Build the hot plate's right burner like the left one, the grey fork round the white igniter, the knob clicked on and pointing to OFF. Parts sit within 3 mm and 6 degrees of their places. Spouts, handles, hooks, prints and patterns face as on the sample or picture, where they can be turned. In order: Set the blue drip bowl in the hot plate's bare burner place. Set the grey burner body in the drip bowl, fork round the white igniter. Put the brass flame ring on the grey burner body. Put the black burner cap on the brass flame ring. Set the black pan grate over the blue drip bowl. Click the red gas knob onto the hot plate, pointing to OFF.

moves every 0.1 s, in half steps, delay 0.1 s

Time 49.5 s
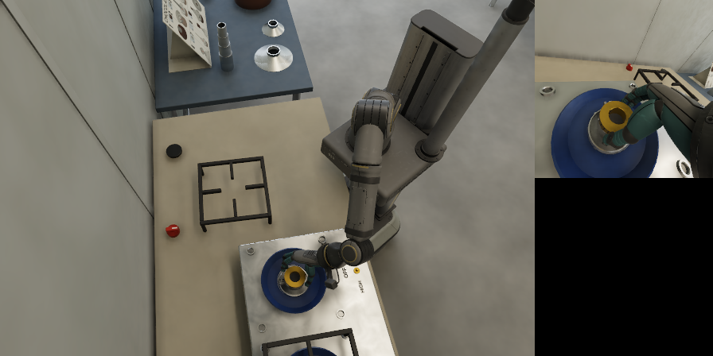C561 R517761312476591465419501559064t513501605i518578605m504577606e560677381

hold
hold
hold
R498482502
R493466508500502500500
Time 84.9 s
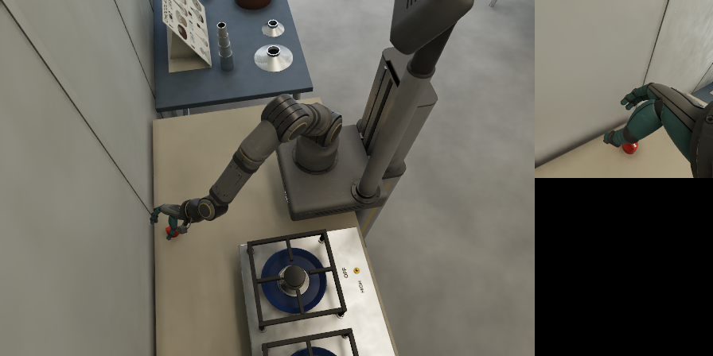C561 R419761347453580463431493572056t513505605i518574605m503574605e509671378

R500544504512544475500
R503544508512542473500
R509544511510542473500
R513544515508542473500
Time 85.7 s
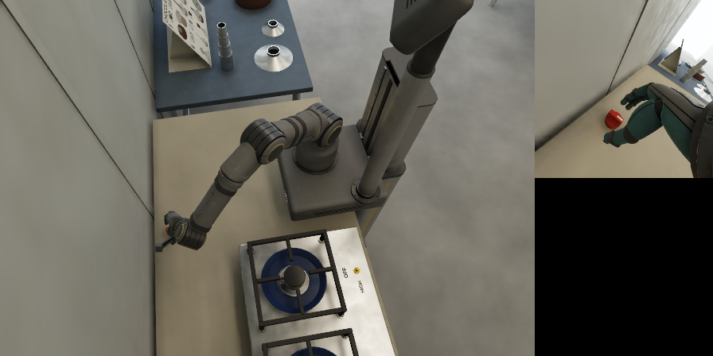C561 R422776351469595492471499596056t513505605i518574605m503574605e496685372

R511518515501518488500
hold
hold
hold
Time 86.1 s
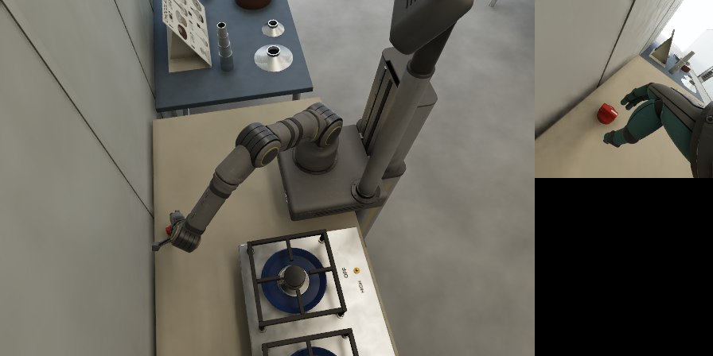C561 R425779353475597495480500598056t513505605i518574605m503574605e493689372

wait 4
R498498502
hold
hold
hold
R491510513500498500500
R482524525
R475536534500496500500
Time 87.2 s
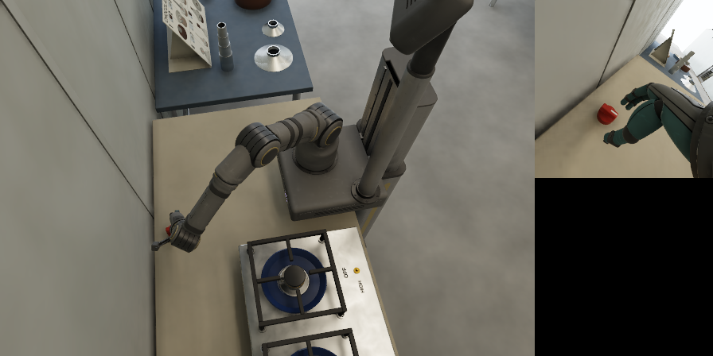C561 R424779354475597495480500598056t513505605i518574605m503574605e493689373

R473542534
R478542524
R485542515t500502500i500498500m500497500
R492538505t500504500i500496500m500495500
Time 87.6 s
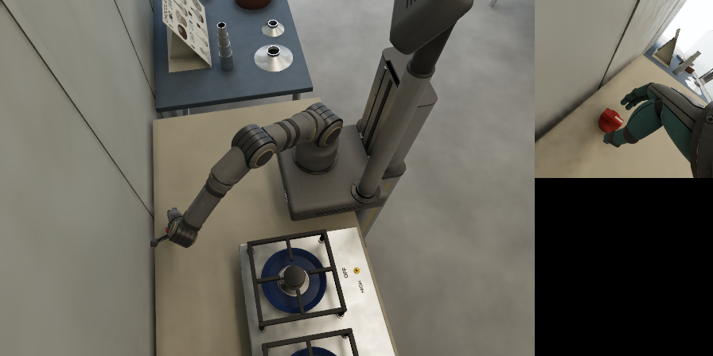C561 R420786359475597495479500598056t513505605i518574605m503574605e490693373

R496536502i500496500m500495500
R498524500t500504500i500496500
R498514502500498500500t500503500i500498500
R500504502t501511499i500493499m500496499
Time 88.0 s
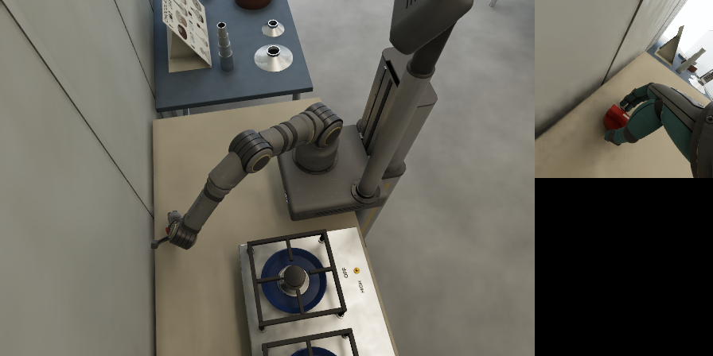C561 R419791359475597495479500598048t513508605i518570605m503569605e488697373

Rt500503500i500496500m500497500
Rt500504500i500495500m500495500
Rt500499500i500500501m500496500
Rm500495500
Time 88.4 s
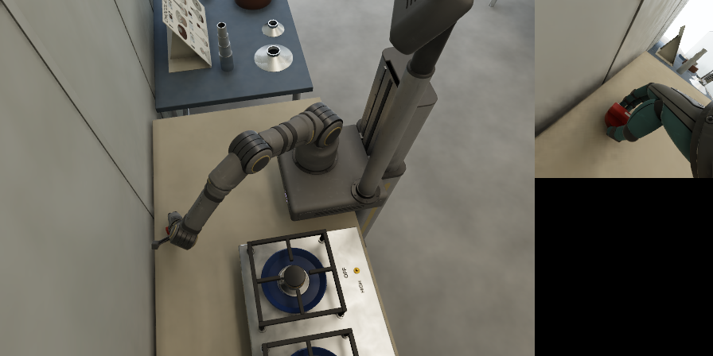C561 R419792359475597494478500598039t513514605i518565605m503566605e488698373

Ri500501500m500495500
Rt500502500i500497499m501500500
Rt500510499i500492499m500499500
Rt500513498i500491498m500498499
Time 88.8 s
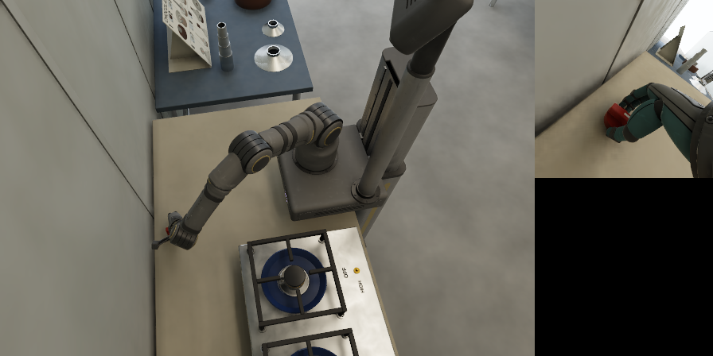C561 R419792359475597494478500598038t513513605i518565606m503562605e488697373

Rt500513498i500492499m500496499
Rt501514497i500490498m500495498
Rt502516497i499489498
hold
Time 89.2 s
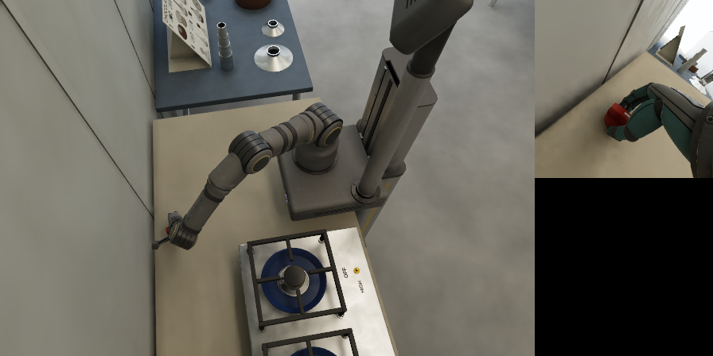C561 R419792359475597494478500598034t513516604i518563605m503562605e488697373

Rt502518496i499487497m500494499
Rt501519496
Ri500486497
R500490500t501520495m501494498
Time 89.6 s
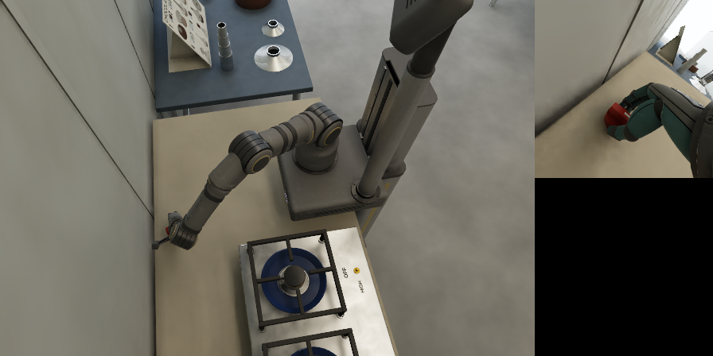C561 R419792359475597494478500598033t513516604i518562605m503561605e488697373

R500472498
R505452488500494500500t502521495i499485497m500493498
R512438473500486500500m500493498
R524432448498472500500t502522494i499485496e536448495
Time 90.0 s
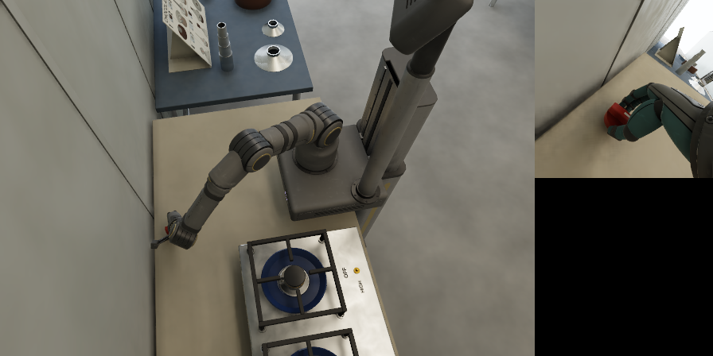C561 R419789359475597494477500597033t513516604i518562605m503561605e489695373

R538436421500456500500
R549438401500444500500t502524494i499484496
R560442392500438500500t502524493i499483496m501493498
R566440390500434500500
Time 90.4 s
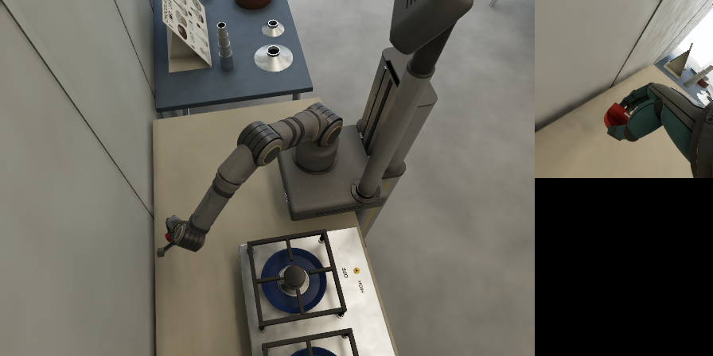C561 R424778347477597489457500590033t513516604i518562605m503561605e495687372

R572440393500430500500
R578438397500428500500
R583438404498426500500
R587436410498424500500
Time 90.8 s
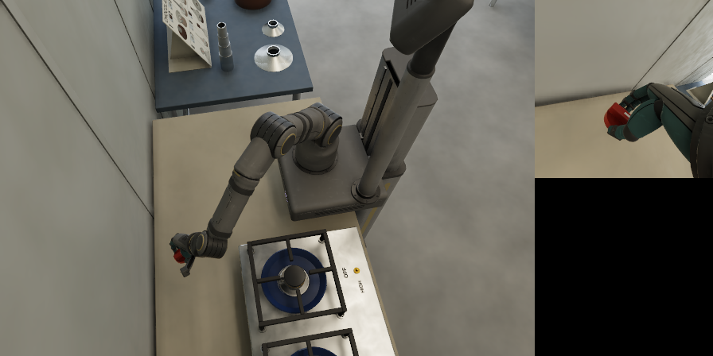C561 R436769329482597481426500567033t513516604i518562605m504561605e503678373

R592434416500424500500
R598434423500422500500
R601432431500422498500
R607432440500422498500
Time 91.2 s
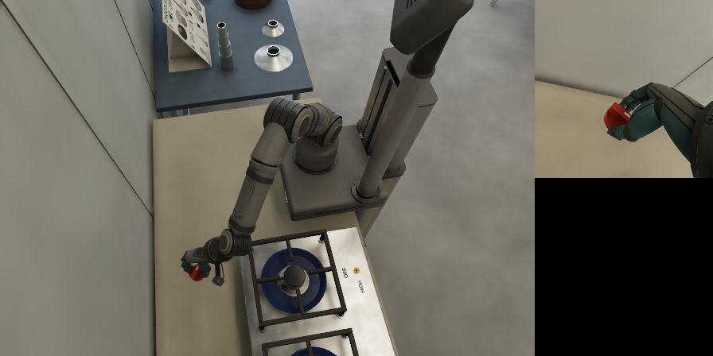C561 R451758313492597476405500530033t513516604i518562605m504561605e511670377

R610432448500422500500
R615440458498422500500
R619452466498420500500
R622466477500422498500
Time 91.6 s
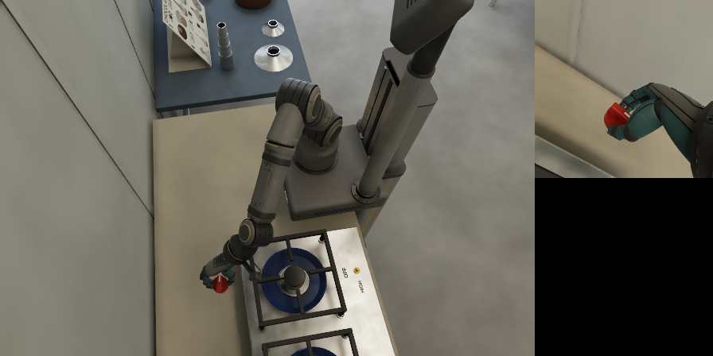C561 R469747303503597475401500485033t513516604i518562605m504561605e517663385

R626480483500422498500
R629490493500422500500
R634496502498422500500
R638500510498422500500
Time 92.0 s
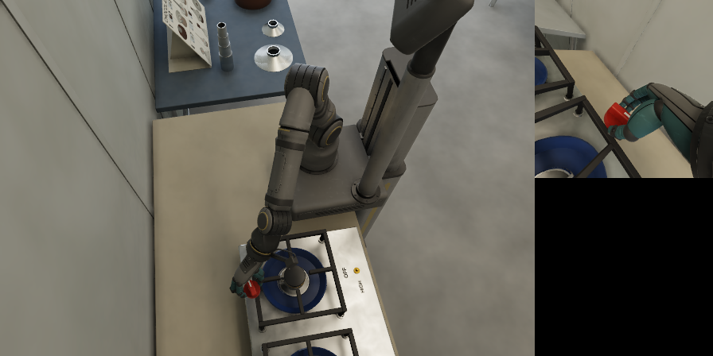C561 R490743300514597479417500444033t513516604i518562605m504561605e522659392

R639502518500424498500
R638502526500426498500e475498536
R638500532500428498500e451506537
R638496538500430498500e429514535
